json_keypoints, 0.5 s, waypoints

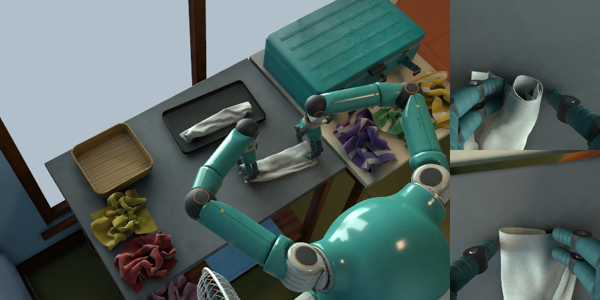R 497 -126 799, -2 0 -100, -100 2 2, 58, tips 0 -38 145, 12 37 146, -12 37 146. L 537 109 799, -2 0 -100, 100 -1 -2, 46, tips 0 32 146, 12 -31 146, -12 -31 147. Base. Camera -213 702 2466, 43 -29 -85, -53 -85 2
{"right": {"points": [499.9, -127.0, 919.3, 536.0, -127.1, 798.5, 458.5, -125.8, 800.2], "thumb": [0.0, -38.0, 145.2], "index": [11.5, 36.7, 146.4], "middle": [-11.5, 36.6, 146.3]}, "left": {"points": [539.1, 109.6, 918.6, 569.5, 108.9, 798.0, 503.6, 109.8, 799.4], "thumb": [0.0, 31.8, 145.7], "index": [11.5, -31.0, 146.2], "middle": [-11.5, -31.4, 147.1]}, "base": [0.0, 0.0, 0.000]}

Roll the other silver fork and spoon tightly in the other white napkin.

{"right": {"points": [500.0, -127.0, 913.8, 536.3, -127.0, 792.9, 458.3, -125.8, 794.7], "thumb": [0.0, -38.0, 145.0], "index": [11.5, 36.6, 146.6], "middle": [-11.5, 36.1, 146.3]}, "left": {"points": [539.4, 109.5, 914.2, 569.9, 108.9, 793.5, 503.5, 109.8, 795.0], "thumb": [0.0, 32.4, 144.9], "index": [11.5, -31.1, 146.2], "middle": [-11.5, -31.3, 147.2]}, "base": [-0.1, 0.0, 0.000]}
